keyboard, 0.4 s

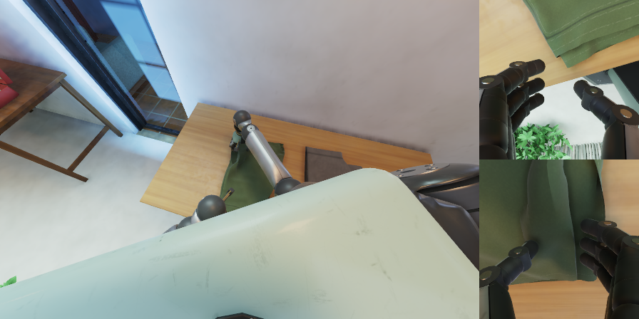R 13 756 473, 1 100 1, -97 1 25, 48, tips 0 -34 145, 23 32 147, 0 32 147, -23 32 147. L -95 671 116, -9 99 15, 71 16 -68, 34, tips 0 27 145, 23 -25 147, 0 -25 146, -23 -25 146. Base. Head -18 62. Camera 795, 0 88 47, 100 0 0

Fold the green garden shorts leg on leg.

R> d2 f15 s2
